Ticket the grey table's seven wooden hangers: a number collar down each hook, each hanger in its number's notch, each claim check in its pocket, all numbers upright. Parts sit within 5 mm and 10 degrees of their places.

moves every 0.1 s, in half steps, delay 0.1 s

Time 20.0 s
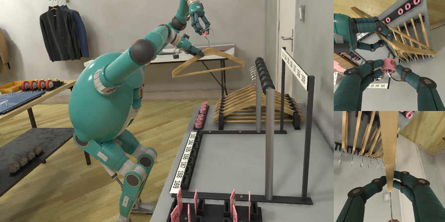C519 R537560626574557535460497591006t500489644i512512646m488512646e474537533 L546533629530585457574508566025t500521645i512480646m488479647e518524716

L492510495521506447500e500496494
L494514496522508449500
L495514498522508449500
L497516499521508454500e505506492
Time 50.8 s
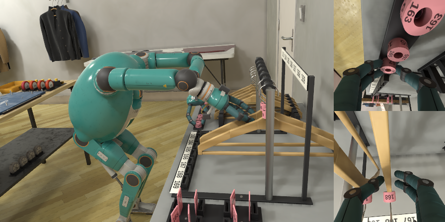C519 R559588470582556488517496598021t500481646i512519646m488518646e443555509 L527637587501584446600500502024t500520645i512479646m488479646e536578692

R498496501
R487482505
R474464512 L500496500t500484494i500514496m500513496
R472460534 L498476501i500513496m500512496
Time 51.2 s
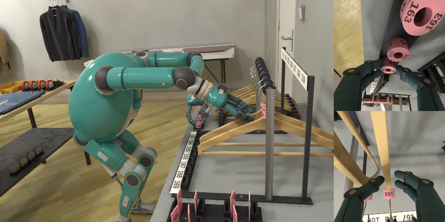C519 R555583472582556488518496598021t500481646i512519646m488518646e440554509 L527636587501584446600500502024t500520645i512479646m488479646e536578692

R481468558 L499454503t500485494e501468508
R500490581 L503434514500498506500e501458521
R517510598 L509426531500494513500t500490497i500509498m500508498
R524522604503498501500 L514442556501490521500
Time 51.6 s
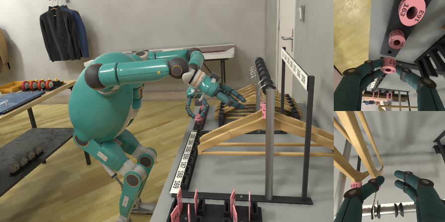C519 R555581487581557487518496598021t500481646i512519646m488518646e433552509 L528624590499584446600504504024t500520645i512478646m488479646e537570696

R524522604e512492504 L517458575500486530500i500509497
R524522604e519490506 L520468582502484533500i500510497
R524520606e528492507 L520468584502484535500t500488496i500511497m500510498
R524522604e535492508 L520470582502486535500m500510497
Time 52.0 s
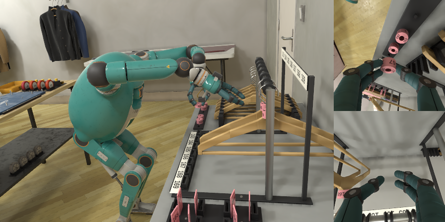C519 R560586513581557488517496598021t500481646i512519646m488518646e437550510 L532615610483582445594531517025t500521645i512479647m488479647e535569714

R525522602503498501500 L520468578500486534500t500487495i500512496m500511497
R525520602 L518466572500484534500i500511496m500510496
R524520604 L516466567502484533500t500488496m500509497
R524520604 L514464561502486533500i500510497
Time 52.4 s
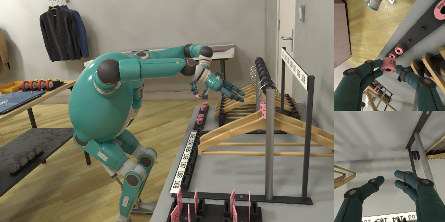C519 R565590534581558490516495599021t500481646i512519646m488518646e448549512 L536608624471577443582551527024t500520645i512479646m488480646e531569728

R523522602e563494526 L514460556502486533500
R523522602e567492533 L512458551502486533500
R524520604502498499500e569496536 L510460545502486533500
R524520604 L509458541502484533500
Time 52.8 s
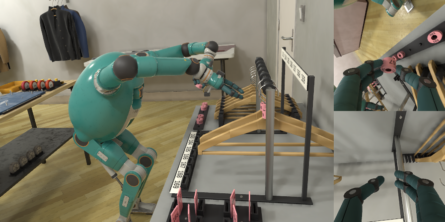C519 R570595556581558490516495599021t500481646i512519646m488518646e462548519 L538599636459568440563569535024t500521645i512479646m488479646e527568736

R523522602 L508454538502484533500
R524522604501498502500 L506454534502486533500
R524522604e571502559 L507454530502486533500
R524520604e569502566 L506452528502484533500
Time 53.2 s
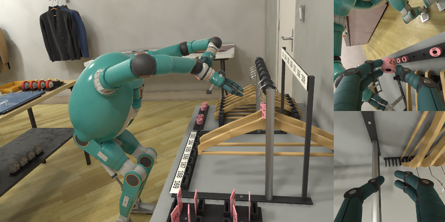C519 R575601582581558491515494599021t500481646i512519646m488518646e478549530 L539587644449556434536583543024t500521645i512479646m488479646e525566740

R524520600e563508566 L503452526502484533500
R527532586e558520564 L505452526502486533500
R533542567e549526559 L505454526502486533500
R536548534 L505458524500486530500
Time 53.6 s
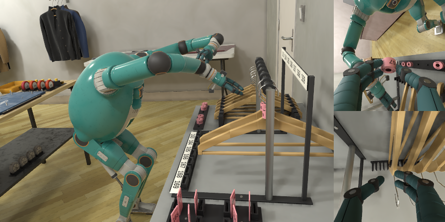C519 R582608600581559491515494599021t500481646i512519646m488518646e491553545 L540576650445543429509588546024t500521645i512479646m488479646e522565744

R534552506 L503466520501488525500
R530544493 L502480510501494515500
R521534494
R512518498
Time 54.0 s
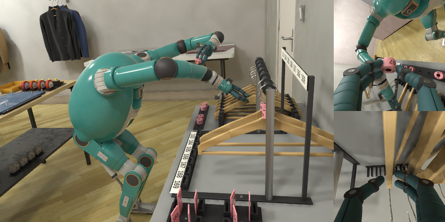C519 R588617599581559491515494599021t500481646i512519646m488518646e495560548 L541572652444538426499588547024t500521645i512479646m488479646e521564746

R504506499
R499500498
hold
hold
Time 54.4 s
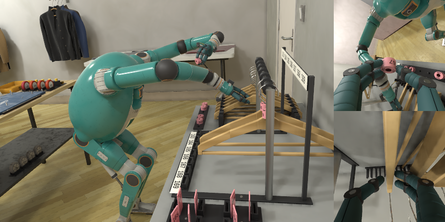C519 R588617599581559491515494599021t500481646i512519646m488518646e495560548 L541573652444538426499588547024t500521645i512479646m488479646e521564746

hold
R499500503498504501500t500505500i500495500m500496500 L500494500498500507500
R497500503494508502500 L500488500497498514500
R497500503492510503500t500506500m500496500 L503486501496498518500
R497498503494508500500t500506500i500495500m500496500 L503482501496498523500
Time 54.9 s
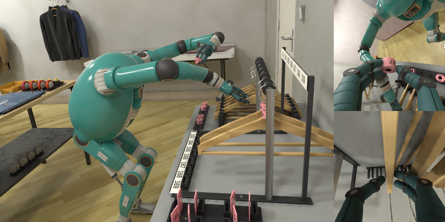C519 R587617599579559486520497598012t500485646i512514646m488515646e496560551 L541570652442532425491589545024t500521645i512479646m488479646e521565745

R498500501t500505500i500495500m500496500 L502480499494498525500
Rt500500499i500499500m500496500 L502480499494498525500
Rt500507497i500496498m500496499 L502482499494498525500
R500498500t500517491i500488494m500489495 L502482499494496525500
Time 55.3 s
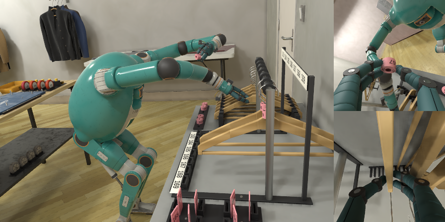C519 R587617599579559484521499598010t500486646i512513647m488513647e497560552 L541566652438519424475588542024t500521645i512479646m488479646e522567745

R498488501t500527485i500481491m500483491 L502480499494496525500
R496474500t500528484i500479490m500480490 L502480499496498525500
R492452501502498499500e488468490 L502482499496498523500
R487432500t500526485e483456487 L502482499494498524500
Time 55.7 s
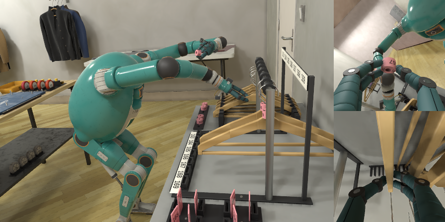C519 R586612599579559484521498598006t500489645i512512646m488512646e495556551 L542561651438502421456582537024t500521645i512479646m488479646e522569745

R482414502501498497500e477450483 L502482499494498525500
R474404505500496496500e475450484 L504484499494498525500
R462402508500498496500e470446481 L506482498494498525500
R448412511500500496500e468448484 L506484498496498525500
